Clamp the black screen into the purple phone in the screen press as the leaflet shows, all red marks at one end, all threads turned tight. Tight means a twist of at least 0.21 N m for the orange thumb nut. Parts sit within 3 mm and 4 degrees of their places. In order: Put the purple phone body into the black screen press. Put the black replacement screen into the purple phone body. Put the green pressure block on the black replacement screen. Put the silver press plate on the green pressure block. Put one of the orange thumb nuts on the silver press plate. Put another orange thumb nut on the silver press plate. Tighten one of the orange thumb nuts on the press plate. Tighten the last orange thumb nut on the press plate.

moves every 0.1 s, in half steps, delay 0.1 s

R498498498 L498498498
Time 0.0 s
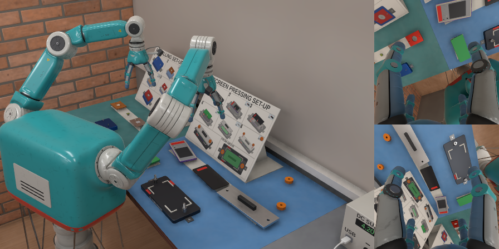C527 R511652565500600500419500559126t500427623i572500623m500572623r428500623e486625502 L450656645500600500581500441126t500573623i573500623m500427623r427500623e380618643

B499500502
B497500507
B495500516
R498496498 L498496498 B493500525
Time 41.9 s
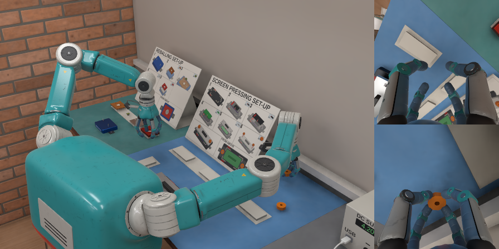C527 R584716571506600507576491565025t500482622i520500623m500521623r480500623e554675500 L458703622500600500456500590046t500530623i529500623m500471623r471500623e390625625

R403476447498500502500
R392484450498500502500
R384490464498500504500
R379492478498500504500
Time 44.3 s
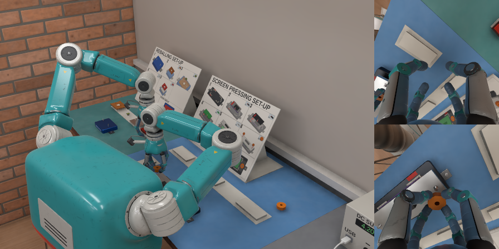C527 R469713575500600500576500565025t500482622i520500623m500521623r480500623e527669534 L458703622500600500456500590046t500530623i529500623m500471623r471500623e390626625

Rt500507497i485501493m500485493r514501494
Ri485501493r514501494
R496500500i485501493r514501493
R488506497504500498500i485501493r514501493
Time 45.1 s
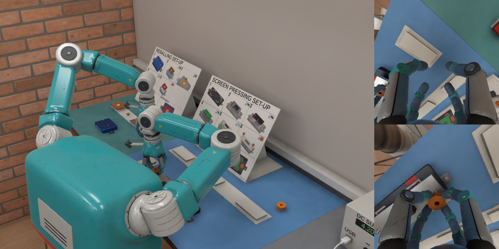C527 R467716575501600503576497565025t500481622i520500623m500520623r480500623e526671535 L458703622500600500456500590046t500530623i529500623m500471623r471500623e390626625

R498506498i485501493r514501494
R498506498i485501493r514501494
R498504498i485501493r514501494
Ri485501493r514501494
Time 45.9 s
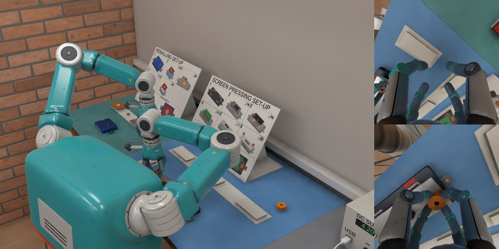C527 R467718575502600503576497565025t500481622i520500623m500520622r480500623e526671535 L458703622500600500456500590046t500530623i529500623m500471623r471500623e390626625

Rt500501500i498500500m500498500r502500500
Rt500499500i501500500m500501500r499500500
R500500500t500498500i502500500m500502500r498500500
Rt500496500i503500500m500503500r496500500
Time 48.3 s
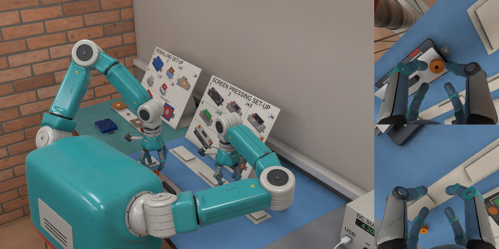C527 R538712551500600501576499565046t500470623i529500623m500530623r470500623e558674481 L467710575500600500436500577046t500530623i529500623m500471623r471500623e413615603

R620500458
R618504458
R614512460
R596522467
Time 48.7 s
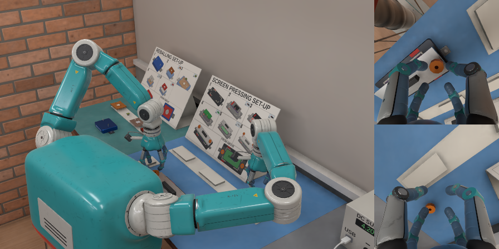C527 R564713542500600500576500565046t500470623i529500623m500530623r470500623e559674470 L467710575500600500436500577046t500530623i529500623m500471623r471500623e413615603

R559534479
R527534489
R506518496
R498504500500500500500
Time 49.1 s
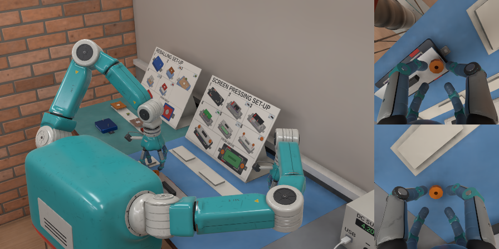C527 R575720538500600500576500565046t500470623i529500623m500530623r470500623e559677468 L467710575500600500436500577046t500530623i529500623m500471623r471500623e413615603

hold
hold
R500518498 L498520498
R500538498 L496540498
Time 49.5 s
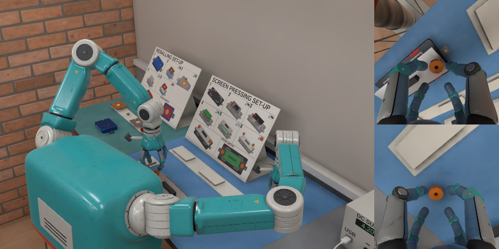C527 R575721538500600500576500565046t500470623i529500623m500530623r470500623e559678468 L467710575501600500436500577046t500530623i529500623m500471623r471500623e414615602

R500542500 L496544500
R500530500 L498532500
R498516498 L496516498
hold
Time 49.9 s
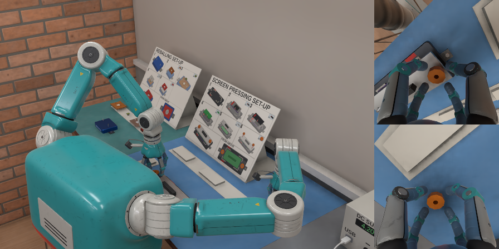C527 R575729538500600500576500565046t500470623i529500623m500530623r470500623e559681468 L466719575500600500436500577046t500530623i529500623m500471623r471500623e419617602

hold
hold
Rt500508500i491500500m500491500r508500500
Rt500511500i488500500m500487500r512500500
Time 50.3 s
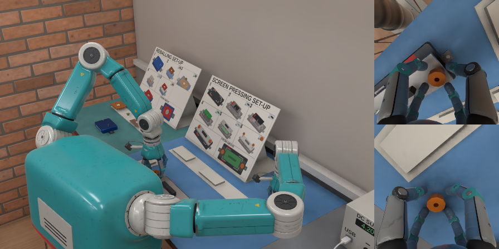C527 R575729538500600500576500565043t500472623i528500623m500529624r472500623e559681468 L466719575500600500436500577046t500530623i529500623m500471623r471500623e419617602

Rt500511500i487500500m500487500r512500500
Rt500503500i497500499m500496499r503500499
Rt500504498i494500497m500492496r507500497
Rt500508496i488500494m500486493r513500494
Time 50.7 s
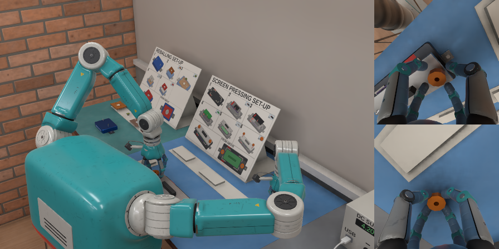C527 R575729538500600500576500565028t500479623i520500623m500521624r479500623e559681468 L466719575500600500436500577046t500530623i529500623m500471623r471500623e419617602

Rt500506497i491500496m500489495r510500496
Rt500506497
R498486500
R498468500
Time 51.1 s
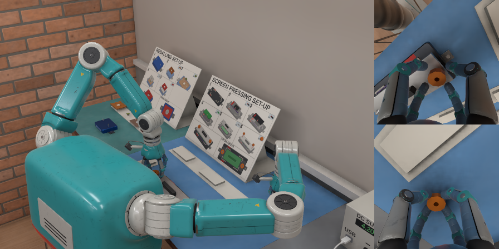C527 R575729538500600500576500565027t500480623i519500623m500520623r479500623e559681468 L466719575500600500436500577046t500530623i529500623m500471623r471500623e419617602

R484446499500488500500r510500496
R458426498500470500500
R426428498500450500500
R394452497500436500500
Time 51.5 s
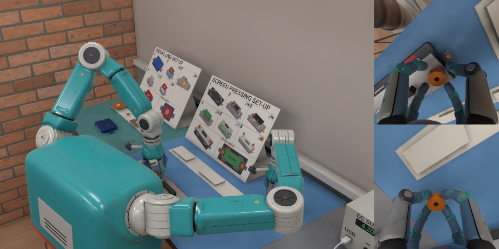C527 R567716538500600500561500579027t500480623i519500623m500520623r479500623e559676468 L466719575500600500436500577046t500530623i529500623m500471623r471500623e419617602

R374474496500426500500
R368484493500420500500t500507496i490500495m499488494r512500494
R368488495500416500500t500509496i489500494m499486493r514500493e501492524
R368490495500416502500i488500494m499486493
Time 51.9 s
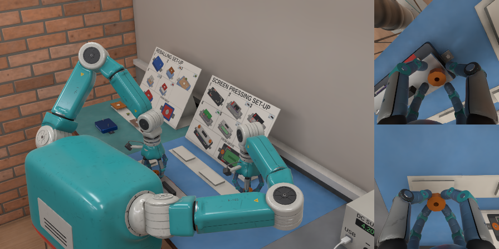C527 R540712537501600500507500600027t500480622i519500622m500520623r480500623e559674469 L466719575500600500436500577046t500530623i529500623m500471623r471500623e419617602

R366490495500418502500i488500495m499486494
R366488495500420502500m499486494
R370490495500426502500m499486494
R374492496500434502500
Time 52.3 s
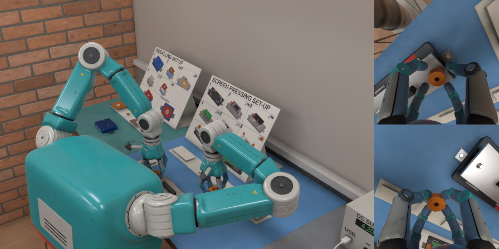C527 R511711536500600500450500587026t500480622i519500622m500520623r480500623e558674484 L466719575500600500436500577046t500530623i529500623m500471623r471500623e418617602

R394498497500452502500t500506498i493499497m499491496r509499496e482492583
R422506496500472500500i493499497m499491496r509499496
R456510498500488500500i493499497m499491496
R482508499i493499497m499490496r510499496
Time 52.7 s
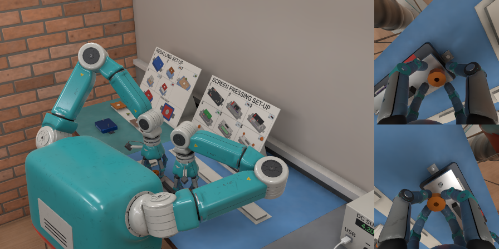C527 R494712536501600500430500572027t500480622i519500622m500520623r479500623e554673499 L466719575500600500436500577046t500530623i529500623m500471623r471500623e418617602

R496504500500500502500
hold
hold
hold
R499508488500486500500
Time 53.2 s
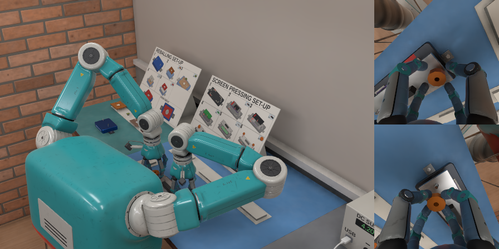C527 R494713536500600500430500572027t500480623i519500622m500520623r479500623e554673499 L466719575500600500436500577046t500530623i529500623m500471623r471500623e418617602

R499518478500474500500i493499497m499490496r510499496
R499518480500478500500i493499497m499490496r510499496
R499514488500490500500i493499497m499490496r510499496
R498510496i493499497m499491496r510499496
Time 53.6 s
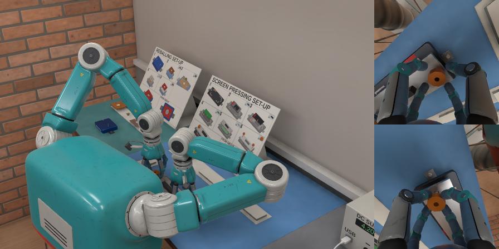C527 R494717533500600500421500561027t500480623i519500622m500520623r479500623e555677497 L466719575500600500436500577046t500530623i529500623m500471623r471500623e418617602

R500508498i493499497m499491496r510499496
R500506500i493499497m499491496r510499496
R500506500i493499497m499490496r510499496
Ri493499497m499491496r510499496
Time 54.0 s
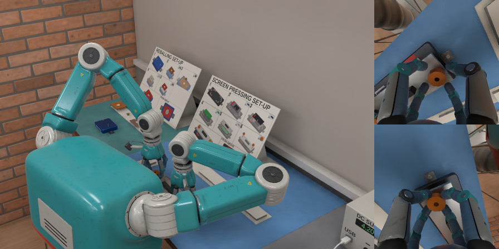C527 R494719533500600500421500561027t500480622i519500622m500520623r479500623e555678497 L466719575500600500436500577046t500530623i529500623m500471623r471500623e418617602

Rt500507497i492499497m499490496r510499496
Rt500508496i490499496m499488495r512499495
Rt500509496i489499495m498487494r513499494
Rt500511494i485499493m499483492r516499492 Lt500496500i496500500m500504500r504500500
R498498500500504500500t500514493i481499490m499479489r520499489 L500498500500504500500t500488500i488500500m500512500r512500500
R498498500500518500500i481499490m499478489r521499489 L500498500500518500500t500488500i488500500m500512500r512500500
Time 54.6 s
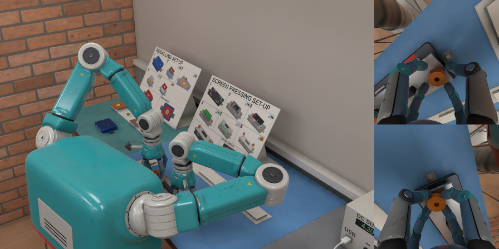C527 R494719533500600500421500562026t500480622i519500622m500520623r480500622e555678497 L466719575500600500437500577042t500527623i528500623m500472623r472500623e418618602

R498498500500558500500t500512495i484499493m499482492r518499492 L498498500500558500500t500489500i489500500m500512500r512500500
R500498500500598500500t500511495i487499494m498484493r516499493 L498498498500596500500t500496498i494500497m500506497r506500497
R500498500500616500500t500510496i488499495m498485494r515499494e501474490 L498498498500616500500t500491494i487500492m500514492r515500491
R500500498500620500500t500511495i487499494m498484493r516499493 L498500498500620500500t500485491i479500487m500522487r523500486
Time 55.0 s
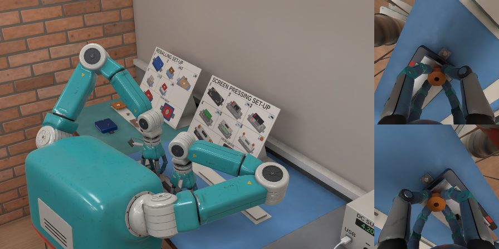C527 R494719533500600500461500592026t500480622i519500622m500520623r480500622e555675496 L466719575500600500482500598027t500520624i519500624m500480624r479500624e419623610

R500500498498622500500t500512494i484499492m498481491r518499491 L498498498500620500500m500521488
R500500498498622500500t500514493i482499491m498479489r520499490 L498496498500620500500i481500490m500520489r521500488e502534536
R500500498498622500500i481499490m498478488r521499489e498474496 L498496498500620500500
R500500498500622498500i481499490m498479488r521499489 L498494498500620498500
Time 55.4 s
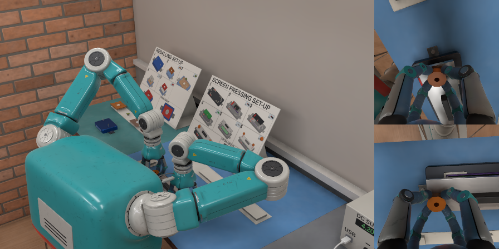C527 R494719533500600500547500588026t500480622i519500622m500520623r480500622e555670495 L466719575500600500565500576026t500519623i519500622m500481622r480500623e420630618

R500500498500620500500t500514493i481499490m498479489r521499489 L498496498500620498500
R500498496498620500500i481499490m498479489r520499489 L498496498500620500500
R500500496498622500500i481499490m498479489r521499489e496476494 L498494498500622500500e501532522
R498500496498622500500i481499490m498479489r520499489 L498494498500620500500
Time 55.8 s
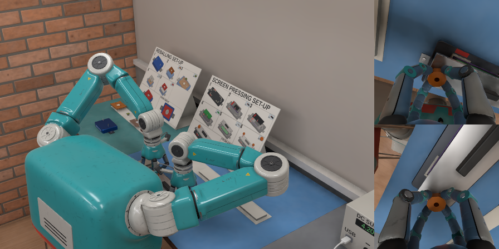C527 R494719533500600500598500518026t500480622i519500622m500520622r480500622e554665494 L466719575500600500600500498026t500520623i519500622m500481622r480500622e420638624

R498498496500620500500i481499490m498479489r521499489 L498494498500620500500t500488494i485501492m500516492r518501491
R498500496498622500500i481499490m498479489r520499489e496476494 L498496498500620500500t500486493i482501491m499518490r520501490
R498500496498622500500i481499490m498479489r520499489 L496494498500620498500t500488494i484501492m499516492r518501491e501526516
R498500496498620500500i481499490m498479489r520499489 L496494498500620498500t500490495i486501494m499514493r515501493
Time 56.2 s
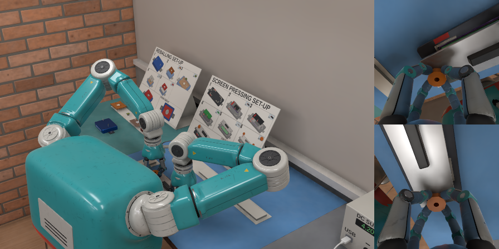C527 R494719533500600500575500434026t500480622i518500622m500520622r480500622e554660492 L466719575500600500561500421026t500520623i519500622m500481622r480500623e421644628

R498500496498620500500t500515492i482499491m498479489r520499489 L498496500500620500500i486501493m499514493r515501493
R496500496498622498500i482499491m498479489r520499489 L496494500500622500500t500488494i484501492m499517492r517501491e503526510
R496500496498622498500i482499491m498479489r520499489 L496494500500620500500t500486493i482501490m499519490r520501490
R496500498500620500500i482499491m498479490r520499490e492474496 L498496500500620500500t500485492i480501489r520501489
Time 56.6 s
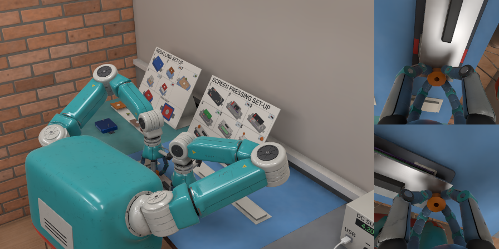C527 R494719533500600500496500400026t500480622i519500622m500520622r480500622e552656492 L466719575500600500477500403026t500520623i519500623m500480622r480500623e422651630

R498500498500622500500i481498491m498479490r520499490 L498496500502622500500i480501489r520501489
R498500498498622500500i481498491m498479489r520498490 L498494500502620498500i481501489r520501489e501522510
R498500498498620500500i482498491m498479489r521498489 L498494500500620500500
R496500498498620500500i482498491m498479489r521498489 L498494500500620500500e502518506
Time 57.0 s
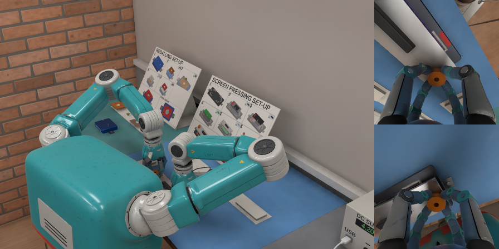C527 R494719533500600500420500440026t500481622i518500622m500520623r480500622e551651491 L466719575500600500410500456026t500519622i519500622m500480622r480500622e423656632

R498500498500622500500i482498491m498479489r521498489 L498494500500620500500t500486493i481501490m499520489r520501489
R498500498500614500500i482498491m498479489r521498489 L498494500500612498500
R498500498500572500500i482498491m498479489r521498489 L498494500500572498500
Ri482498491m498479489r521498489
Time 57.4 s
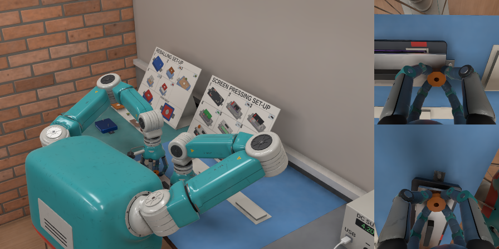C527 R494719533500600500402500519026t500481622i518500622m500520623r480500622e549648490 L466719575500600499407500536026t500519622i519500622m500480622r480500622e423661634

R498500498498504500500i482498491m498479489r521498489 L498494500502504500500
Ri482498491m498479489r521498489
Ri482498491m498479489r521498489
R498498498500500500500i482498491m498479489r521498489 Li481501490m499520489r520501489
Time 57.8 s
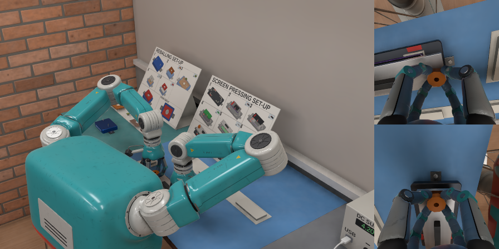C527 R494719533500600500403500524026t500481622i518500622m500520623r480500622e549648490 L466719575500600500409500541026t500519622i519500622m500480622r480500622e424661633

Ri482498491m498479489r521498489 Li481501490m499520489r520501489
Ri482498491m498479489r521498489 Li481501490m499520489r520501489
Ri482498491m498479489r521498489 Li481501490m499520489r520501489
R498498498500500500500i482498491m498479489r521498489 Li481501490m499520489r520501489
Ri482498491m498479489r521498489 Li481501490m499520489r520501489
Ri482498491m498479489r521498489 Li481501490m499520489r520501489
Ri482498491m498479489r521498489 Li481501490m499520489r520501489
Rt500514493i483498492m498480489r520498490 Lt500487493i482501491m499519490r519501490
R498498500500496500500t500507497i492499497m499490496r510499496 L498494500500496500500t500494497i491501496m500510496r510501496
R498500500500488500500t500499500i500500501m500500501r500500501 L498494500500490500500t500501500i500500501m500500501r500500501
R498500500500458500500t500498500i501500500m500501500r498500500 L498494500500460500500t500502500i502500500m500499500r499500500
R498500500502416500500t500498500i502500500m500503500r497500500 L498496500500420500500t500502500i503500500m500498500r498500500
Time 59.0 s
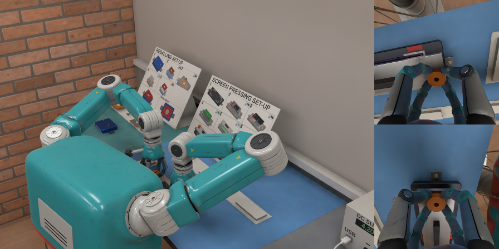C527 R494719533499600500401500517028t500479622i519500623m500521623r479500623e550649490 L466719575500600500407500536029t500521623i520500623m500479623r479500623e423660633

R498500500502390500500t500497500i503500499m500504499r497500499 L500498500500394502500t500503500i503500499m500497499r497500499
R500498500502382500500i503500500r497500500e506518504 L500498498500388502500t500504500i505500499m500496499r495500499e496474494
R500498500502380500500i503500500m500503500r498500500 L498498498500388500500t500504500i504500500m500496500r496500500
R498498498502382500500t500498500i504500500m500503500r498500500 L498496498500388500500r497500500
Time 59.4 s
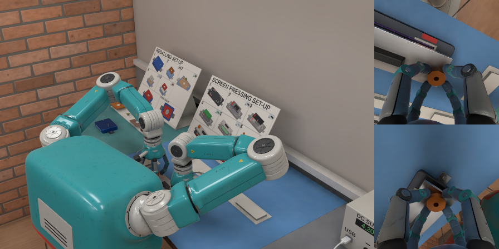C527 R494719533500600500419500442035t500476622i522500623m500524623r475500623e551653491 L466719575500600500408500461036t500524623i524500622m500475623r476500622e423655632

R498498498500380500500i504500500 L498498498500386500500t500502501i502500501r498500501e494476494
R500496500500380500500t500498500r498500500 L500498498500388500500
R498496500502380500500t500499501e504516504 L498496498500388500500
R498498498502380500500t500499501 L498496500500386500500
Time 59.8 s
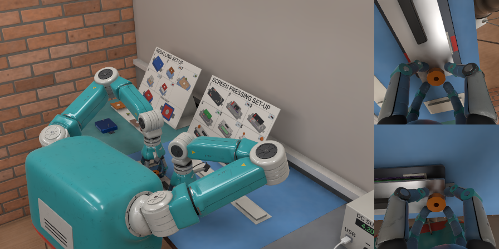C527 R494719533500600500494500400039t500474622i526500623m500526623r474500623e553658492 L466719575500600500466500406040t500527623i527500623m500473623r473500623e422650630

R498498498502382500500 L498498500500386500500e495472490
R500498500502382500500 L500498500500388500500
R500498500500380500500 L500496498500386500500
R498498498500380500500 L498498498500386500500e495472486
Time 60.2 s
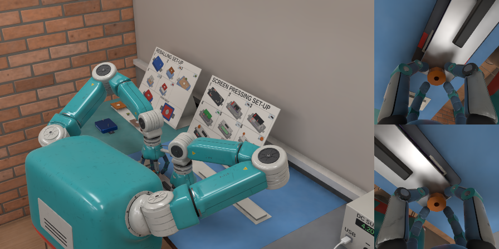C527 R494720533500600500573500431040t500473623i527500623m500527623r473500623e554663493 L466719575500600500548500412040t500527623i527500623m500473623r473500623e421645628

R498496500502380500500 L498498498500388500500
R498496498502382500500e504518502 L498496498500388500500
R500498500500382500500 L498496500500388500500
R500498498500380500500 L498498500500386500500e497468478
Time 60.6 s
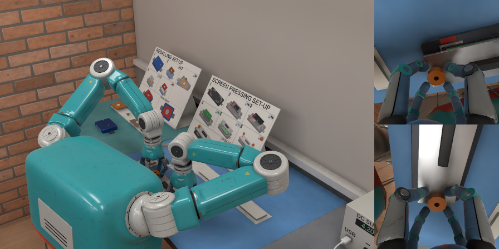C527 R494719533500600500599500513040t500473623i527500623m500527623r473500623e555667494 L466719575500600500597500477040t500527623i527500623m500473623r473500623e420639625

R498498500502380500500 L500498498500386502500
R498498498502380500500 L500498498500388502500
R498498500500380500500e502518504 L498498500500388500500e497466472
R498496500500382500500 L498498500500388500500
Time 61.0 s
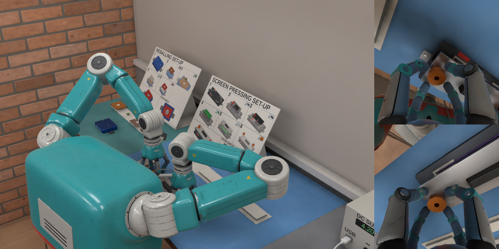C527 R494720533500600500553500585040t500473623i527500623m500527623r473500623e555672495 L466719575500600500583501556040t500527623i527500623m500473623r473500623e419632619

R498496498500382500500 L498496498500388500500
R500498498502380500500 L500498498500388500500
R500498500502380500500e502524504 L500498498500388502500
R498498498502380500500 L498498498500386502500
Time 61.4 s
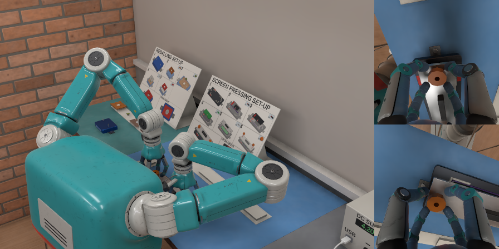C527 R494719533499600500468500595040t500473623i527500623m500527623r473500623e555677496 L466719575500600500514500599040t500527623i527500623m500473623r473500623e419625612

R498498498500412498500 L498496500502416500500
R498498500500458498500 L498496500502462500500
R500498500500490500500 L498498498500490500500
hold
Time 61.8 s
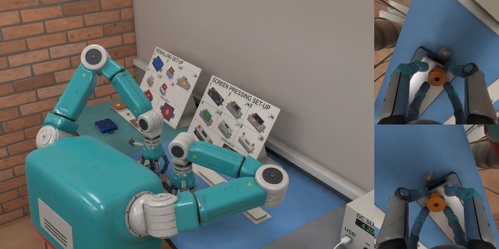C527 R494719533500600500425500567040t500473623i527500623m500527623r473500623e555680497 L466719575500600500466500594040t500527624i527500623m500473623r473500623e419622608

Rt500501500 Lt500498500i499500500m500501500r501500500
R498498498500504500500t500509500i492500500m500492500r508500500 L498496500500506500500t500490500i491500500m500509500r510500500
R498498500500510500500t500512500i489500500m500489500r511500500 L500496500500510500500t500488500i488500500m500512500r513500500
R498498500500540500500i489500500m500489500r511500500e498484498 L500498498500538500500t500496499i497500499m500503499r503500499
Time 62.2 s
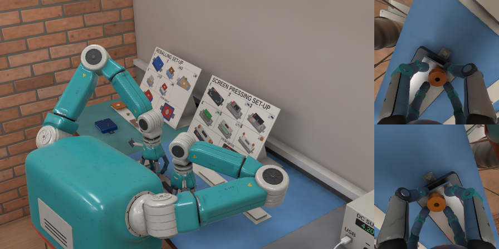C527 R494720533500600500427500568032t500478623i524500623m500524623r476500623e555680497 L466719575500600500468500595031t500522624i523500623m500477623r477500624e419622609

R498496500500584500500t500500499i495500500m500501500r505500500 L498498498500580500500t500495497i493500497m500507497r508500496
R498498500500610500500t500506497i495500497m500493497r505500497 L498498498500608500500t500490494i488500493m500513493r514500492
R500500498498618500500t500513493i486500492m500484492r514500492 L498498498500616500500t500487493i484500492m500517491r519500490e502532534
R498498498498620500500t500519491i479500488m500477488r522500488 L498496498500616498500t500487493i484500492m500517491r519500490
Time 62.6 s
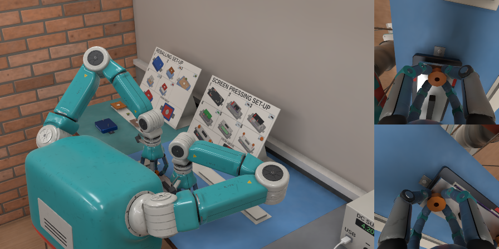C527 R494720533500600500480500598028t500479624i520500623m500521623r480500623e555675496 L466719575499600500527500596026t500520623i519500622m500480622r479500623e420628615

R498496498500620500500i478500488m500477487r522500488 L498496498498616498500t500486492i483500491m500519490r520500489
R498496498500620500500e500472492 L498496498500616500500t500485492i482500490r521500489
R500496498498620500500 L498494498500614500500i482500491e503530524
R500496498498620500500 L498494496500616500500
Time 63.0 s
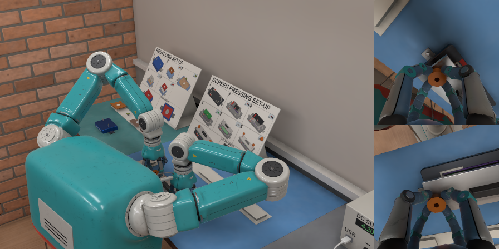C527 R494720533500600500563500577026t500481623i518500622m500520623r480500623e555670495 L466720575500600500590500543025t500519622i519500622m500481622r480500622e420636622

R500496498500620498500 L498496496500616498500
R498496498500620498500 L498494496500614498500
R498496498500620500500 L498494498500616500500e503526516
R498496496500618500500 L498496498500616500500
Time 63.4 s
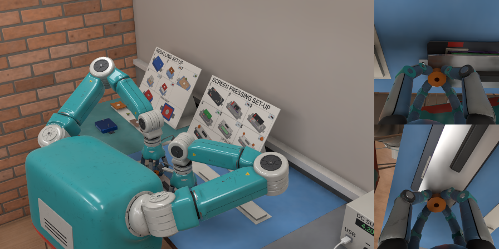C527 R494720533500600500600500500026t500481623i518500622m500520623r480500623e554666494 L466720575500600500592500461026t500519622i519500622m500481622r480500622e421642626

R498496496498620500500e496472492 L496494498500616500500t500488494i486501493m499516492r517501492
R498496498498620500500 L496494498500616500500t500490496i489501495m499513494r514501494
R498496496500620500500 L496496498500616500500t500488495i486501494m499515493r516501493e503524512
R498496496500620500500 L496496498500616500500t500487493i484501492m499517491r518501490
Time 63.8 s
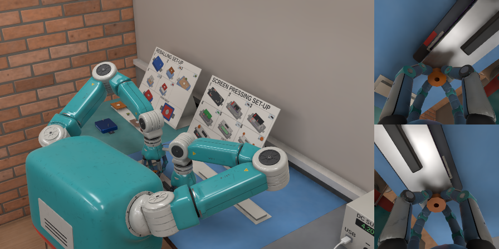C527 R494720533500600500563500423026t500481623i518500622m500520623r480500623e554661493 L466720575500600500530500405026t500520623i519500622m500480622r480500623e422648629

R498496498498620500500 L496496498500614500500t500485492i482501490m499519490r520501489
R496496498498620500500 L496496498500616500500i482501490m499519490r520501489
R496496498498620500500e492476498 L496494500500616500500i482501491m499519490r520501490e502522508
R496496498498620500500 L496494500500616500500i482501491m499519490r520501490
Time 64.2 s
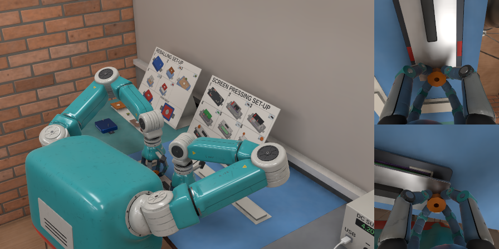C527 R494720533500600500481500402026t500481623i519500622m500520623r480500623e552656492 L466720575500600500449500414025t500519622i519500622m500481622r480500622e423654631

R496496498498620498500 L496494500500616498500
R496496498500620498500 L496496500500616500500i482501491m499519490r520501490e502518506
R496496498500620500500 L498494500502614500500i482501491m499519490r520501490
R498496498500620500500e492478496 L498494500502616500500i482501491m499520490r520501490
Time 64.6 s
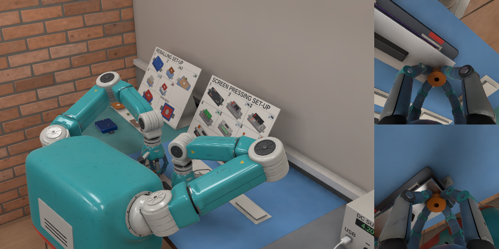C527 R494720533500600500412501452026t500480623i518500622m500520623r480500623e551652491 L466720575500600500402500482025t500519622i519500622m500480622r480500622e423658633

R498498500498620500500 L498494500500616498500i482501491m499520490r520501490
R498496500498590500500 L498494500500586498500t500490496i489502495m499513494r514502494
R498496500500542500500 L498496500500540500500t500489494i487502493m499515492r516502492
Lt500490496i489502495m499514494r514502494
